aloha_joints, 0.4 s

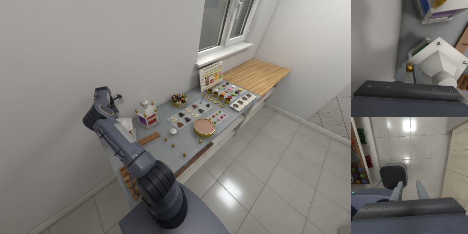R joints -27 -10 -30 118 -27 72 6, 301 -308 314, 0 0 -100, 0 -100 0, 35. L joints 99 51 42 39 -38 77 -69, 109 819 157, 0 3 -100, 6 -100 -3, 18. Torso joints 561. Base. Head 47 46. Camera 25 61 796, 47 51 -72, 74 -68 0
[1.721, 0.885, 0.740, 0.682, -0.668, 1.337, -1.209, 0.16, -0.466, -0.181, -0.515, 2.065, -0.464, 1.253, 0.107, 0.32, 0.561, 0.000, 0.000, 0.000, 0.826, 0.803]

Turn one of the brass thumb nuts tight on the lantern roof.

[1.732, 0.884, 0.770, 0.698, -0.693, 1.329, -1.482, 0.30, -0.465, -0.181, -0.517, 2.065, -0.464, 1.252, 0.105, 0.32, 0.561, 0.000, 0.000, 0.000, 0.824, 0.803]
